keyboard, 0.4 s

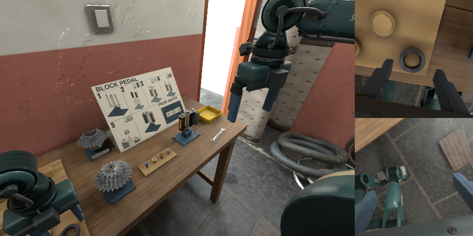R 187 205 332, 0 100 0, 91 0 41, 110. L -280 433 163, 0 100 0, 76 0 65, 60. Base. Camera 509, 0 56 83, 100 0 0

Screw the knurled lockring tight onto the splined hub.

L> a1 f11 s1 q1
